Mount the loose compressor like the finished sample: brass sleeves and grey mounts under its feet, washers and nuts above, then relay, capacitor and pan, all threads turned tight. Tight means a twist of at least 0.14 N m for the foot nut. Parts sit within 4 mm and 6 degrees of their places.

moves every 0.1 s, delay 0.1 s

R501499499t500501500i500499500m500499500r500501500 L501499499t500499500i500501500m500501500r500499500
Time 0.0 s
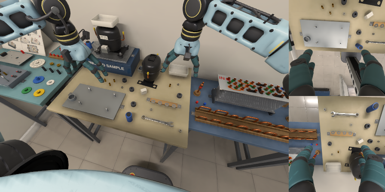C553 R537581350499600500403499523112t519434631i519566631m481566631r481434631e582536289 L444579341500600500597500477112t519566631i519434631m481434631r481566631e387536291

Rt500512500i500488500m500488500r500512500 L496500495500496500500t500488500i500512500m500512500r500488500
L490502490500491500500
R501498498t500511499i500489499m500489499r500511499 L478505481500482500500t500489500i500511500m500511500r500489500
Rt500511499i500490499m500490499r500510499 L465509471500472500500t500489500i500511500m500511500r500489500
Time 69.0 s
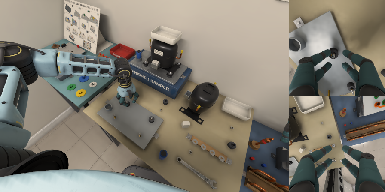C553 R609586278500600500562500422024t519480631i519520631m481520631r481480631e621543203 L480631345500600500585500553026t518521631i519479631m481479631r481521631e414548317

L567495505500435500500e561501517
L570497505501432500500e566502513
L570498505501431500500
L570498505501431499500
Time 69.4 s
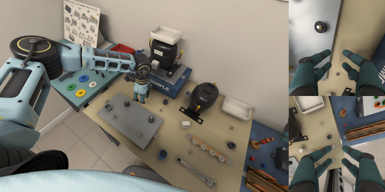C553 R608586278500600500562500422024t519480631i519520631m481520631r481480631e621543203 L499628347499600500533501594027t518521631i519478631m481479631r481521631e431548322

L569498505501432499500
L566499505501435499500
L551506504501449499500
L534511502501466499500
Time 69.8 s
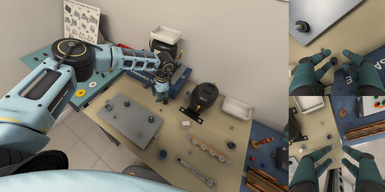C553 R608586278500600500562500422024t519480631i519520631m481520631r481480631e621543203 L521628349499600499460500592027t518521631i519478631m481479631r481521631e453551322

L516511501501482499500
L506507500
hold
hold
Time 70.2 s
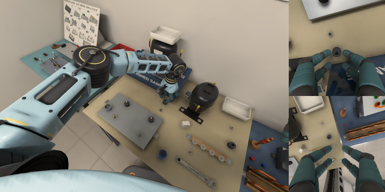C553 R608586278500600500562500422024t519480631i519520631m481520631r481480631e621543203 L530631350500600500435500576027t518521631i519478631m481479631r481521631e462554320

hold
hold
L498505499
L497511499
L497518499
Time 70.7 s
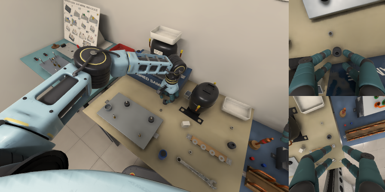C553 R608586278500600500562500422024t519480631i519520631m481520631r481480631e621543203 L530631350500600500435500576027t518521631i519478631m481479631r481521631e463555320

L498522499
L498520499
L498516498
L499509499
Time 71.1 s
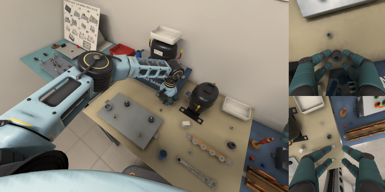C553 R608586278500600500562500422024t519480631i519520631m481520631r481480631e621543203 L530638349500600500434500576027t518521631i519478631m481479631r481521631e464558319

hold
L499501499
hold
hold
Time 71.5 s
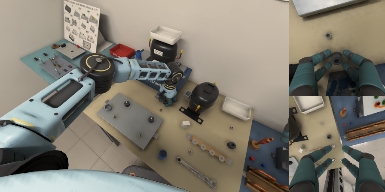C553 R608586278500600500562500422024t519480631i519520631m481520631r481480631e621543203 L530640349500600500435500576027t518521631i519478631m481479631r481521631e464559319

Lt500495500i500504500m500505500r500496500
hold
Lt500495500i500504500r500496500
Lt500495500i500504500m500505500r500496500
Lt500495500i500504500r500496500
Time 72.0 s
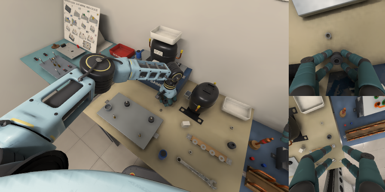C553 R608586278500600500562500422024t519480631i519520631m481520631r481480631e621543203 L530640349500600500435500576017t518516631i519482631m481483631r481517631e464559319

Lt500495500i500504500m500505500r500496500
Lt500495500i500504500m500505500r500496500
Lt500495500i500504500m500505500r500496500
Lt500501500i500504500m500499500r500496500
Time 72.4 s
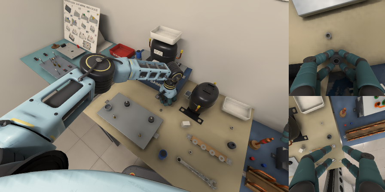C553 R608586278500600500562500422024t519480631i519520631m481520631r481480631e621543203 L530640349500600500435500576007t518510631i519487631m481488631r481513631e464559319

Li500502501r500496501
Li500499500r500496500
Lr500495500
Lt500496498i500505498m500506498r500496498
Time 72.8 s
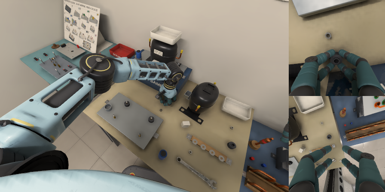C553 R608586278500600500562500422024t519480631i519520631m481520631r481480631e621543203 L530640349500600500435500576007t519512631i519488631m481487631r481509631e464559319

Lt500494498i500509497m500509497r500494497
Li500508497m500508497r500496497
Lt500497499i500505498m500505498
L497494498i500504499m500504499
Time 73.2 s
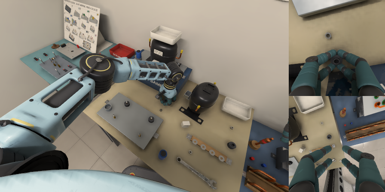C553 R608586278500600500562500422024t519480631i519520631m481520631r481480631e621543203 L530640349500600500435500576000t519508630i519491630m481491630r481507630e464559319

L494485497500501500500m500504499r500497499
L482480493500505500500t500498500
L463480487500512500500
L446483481500518500500t500497499i500505498m500504498r500495498
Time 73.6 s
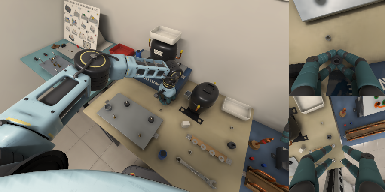C553 R608586278500600500562500422024t519480631i519520631m481520631r481480631e620543203 L527636348500600500437500577000t519508630i519492630m481491630r481507630e461557320

L435486476499521500500m500505498
L431488474499523500500t500497498i500506497r500494497e432479502
Re500499502 L430489473499523500500m500505498
L430489473499523501500t499497499m500506498
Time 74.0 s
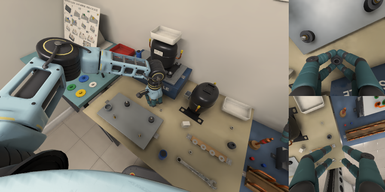C553 R608586278500600500562500422024t519480631i519520631m481520631r481480631e621543203 L511632343500600501453499588000t519507630i519492630m481492630r481507630e441550323

L430489472499524501500i500506498r500494498e433486484
Re501503502 L429489472499524501500e432487477
L429489473499524501500e433489471
L429490473499523501500e433494464
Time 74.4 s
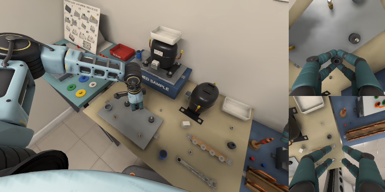C553 R608586278500600500562500422024t519480631i519520631m481520631r481480631e621542203 L489629335500600501477499597000t519507630i519493630m481492630r481507630e419545319

L430489473499523501500e434497457
L439494476499520501500
L454502481499516500500
L471507487499511500500
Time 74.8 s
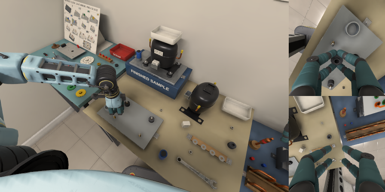C553 R609586278500600500562500422024t519480631i519520631m481520631r481480631e621543204 L466625327501600501503499600000t519507630i519493630m481492630r481507630e398544307

L485506493499506501500
L493503497
hold
hold
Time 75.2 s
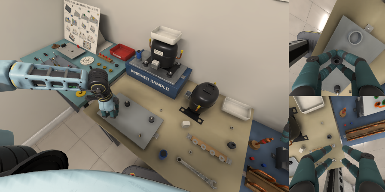C553 R609586278500600500562500422024t519480631i519520631m481520631r481480631e621543204 L460627324500600500511500599000t519507630i519493630m481492630r481507630e392545301

hold
hold
L500504499
L500508499
L500511499
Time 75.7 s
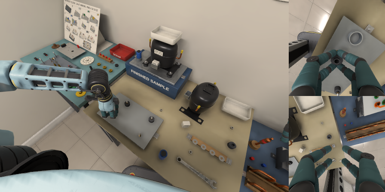C553 R609586278500600500562500422024t519480631i519520631m481520631r481480631e621543204 L460628324500600500511500599000t519507630i519493630m481492630r481507630e392546302

L500511500
L501508501
L501506501
L499504501
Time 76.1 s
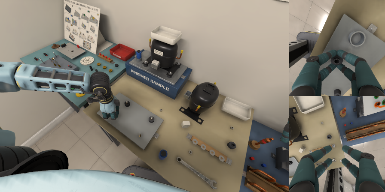C553 R609586278500600500562500422024t519480631i519520631m481520631r481480631e621543204 L460631324500600500511500599000t519507630i519493630m481492630r481507630e393547303

L498502500
L497501499
L497501497
L498501497e496505497
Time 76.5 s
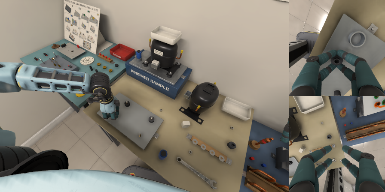C553 R609586278500600500562500422024t519480631i519520631m481520631r481480631e621543204 L460632325500600500511500599000t519507630i519493630m481492630r481507630e393547303

L499501496e498507498
L501502497
L502502497
L502502499
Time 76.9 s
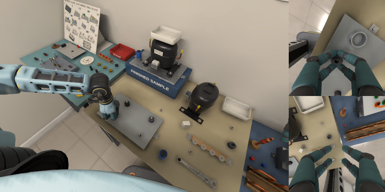C553 R609586278500600500562500422024t519480631i519520631m481520631r481480631e621543204 L460632324500600500511500599000t519507630i519493630m481492630r481507630e392548302

L502503500
L501503502
hold
L499504501
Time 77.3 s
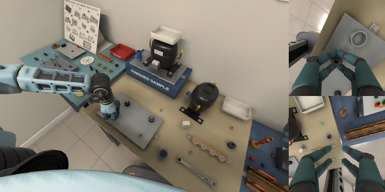C553 R609586278500600500562500422024t519480631i519520631m481520631r481480631e621543204 L461632324500600500510500599000t519507630i519493630m481492630r481506630e393549303

L498504499
hold
hold
hold
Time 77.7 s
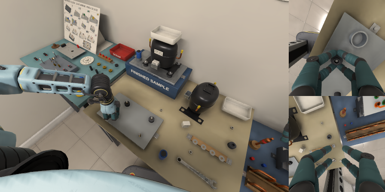C553 R609586278500600500562500422024t519480631i519520631m481520631r481480631e621543203 L460633324500600500511500599000t519507630i519493630m481492630r481506630e393549303

hold
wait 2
L500503499
L500507499
L500510499
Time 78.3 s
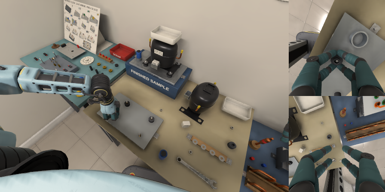C553 R609586278500600500562500422024t519480631i519520631m481520631r481480631e621543204 L460634324500600500511500599000t519507630i519493630m481492630r481506630e393549303

L499509500
L499506499
L499503499
hold
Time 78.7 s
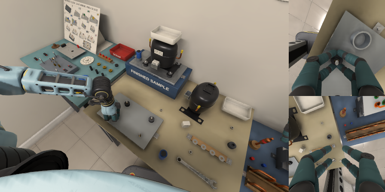C553 R609586278500600500562500422024t519480631i519520631m481520631r481480631e621543204 L460637324500600500511500599000t519507630i519493630m481492630r481506630e394550303

hold
hold
R498507501t500499500i500501500m500501500r500499500 Lt500498499i500504498m500504498r500496498
R496516503 L500501499t500504500i500498500m500498500r500503500
R493530507500499500500 Lt500510501i500490501m500490501r500511501
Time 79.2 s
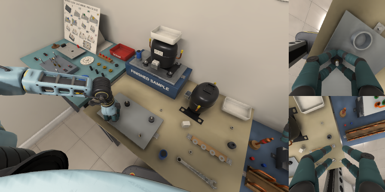C553 R608586278500600500562500422024t519480631i519520631m481520631r481480631e621543204 L460637324500600500511500599000t519507630i519493630m481492630r481506630e394550303

R491542510 Lt500512501i500488501m500488501r500513501
R489552512500498500500 Lt500510501i500488501m500488501r500513501
R488557513 L499498500t500505500i500493500m500494500r500506500
R487559513501498500500 L499490500t500501500i500497500m500498500
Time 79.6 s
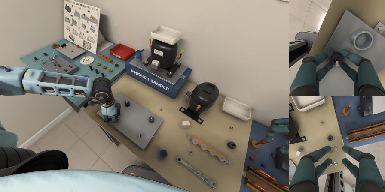C553 R606598281500600500563500422026t519479631i519521631m481521631r481479631e622544207 L460637324500600500511500599021t519519631i519482631m481482631r481518631e394550304

R487559513501498500500 L498480499500501500500
R487559513 L491467499500506500500i500501500
R488556512501498500500 L482456498500512500500
R491547509 L472450498500520500500
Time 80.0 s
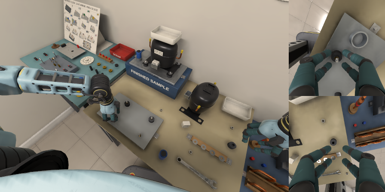C553 R603614285500600499564500424026t519479631i519521631m481521631r481479631e625549214 L460634324500600500511500599025t519520631i519479631m481479631r481520631e392549301

R494536505 L463449497500526500500
R497522501 L458449497500530500500
R498511500 L456450497499532500500
L455450497499532500500
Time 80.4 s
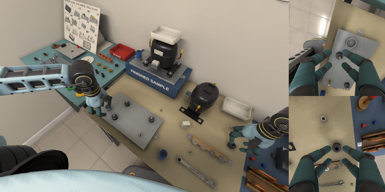C553 R600630288499600500566500424026t519479631i519521631m481521631r481479631e625554219 L450616324500600501536499593024t519520631i519480631m481480631r481520631e383548288

L455451497499532501500
L455451497500532501500
L455451497500532501500
L455451497500532501500
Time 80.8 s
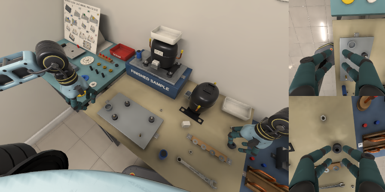C553 R601631289500600500566500424026t519479631i519521631m481521631r481479631e625554220 L436601324501600500566499575023t519520631i519480631m481480631r481520631e377551275

L457454497499531501500
L466469497499525501500e498510487
L476485497499518501500
L486496498
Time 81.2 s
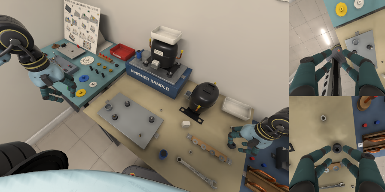C553 R601631289500600500566500424026t519479631i519521631m481521631r481479631e626554220 L423586323501600500587499550023t519520631i519480631m481480631r481520631e375554267

L493500499
hold
hold
hold
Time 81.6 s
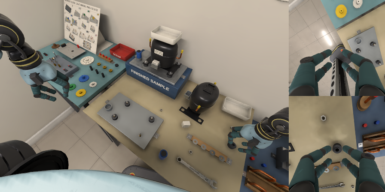C553 R600631289500600500566500424026t519479631i519521631m481521631r481479631e626554220 L419586323500600500591500542023t519520631i519480631m481480631r481520631e375556266

hold
hold
hold
L501500499
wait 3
R500505499
R500511499
R500518500
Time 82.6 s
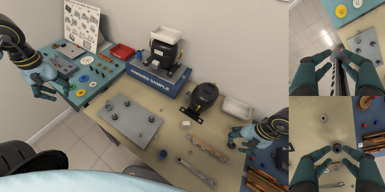C553 R601631289500600500566500424026t519479631i519521631m481521631r481479631e626554220 L419586323500600500591500542023t519520631i519480631m481480631r481520631e375556266

R501521500
R501520500
R500516499
hold
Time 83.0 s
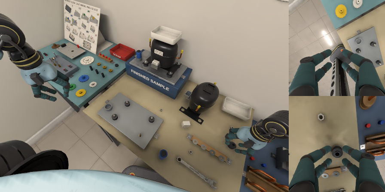C553 R601636289499600500566500424026t519479631i519521631m481521631r481479631e626556221 L419586323500600500591500542023t519520631i519480631m481480631r481520631e375556266

hold
R500501499
hold
hold
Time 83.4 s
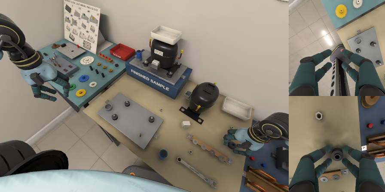C553 R601640289500600500566500424026t519479631i519521631m481521631r481479631e626557222 L419586323500600500591500542023t519520631i519480631m481480631r481520631e375556266

Rt500505500i500496500m500495500r500506500
hold
Rt500505500i500496500r500506500
Rt500505500i500496500m500495500r500506500
Rt500505500i500496500m500495500r500506500
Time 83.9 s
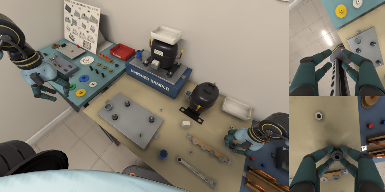C553 R601640289500600500566500424017t519485631i519517631m481516631r481485631e625557222 L419586323500600500591500542023t519520631i519480631m481480631r481520631e375556266

Rt500505500i500496500r500506500
Rt500505500i500496500m500495500r500506500
Rt500505500i500496500m500495500r500506499
Rt500505500i500495500m500495500
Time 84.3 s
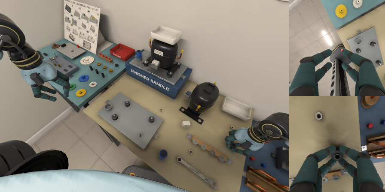C553 R601640289500600500566500424007t519491631i519513631m481511631r481491632e626557222 L419586323500600500591500542023t519520631i519480631m481480631r481520631e375556266

Rt500505500i500495500m500495500r500504500
Ri500495500m500494500
Ri500494499
Ri500493499
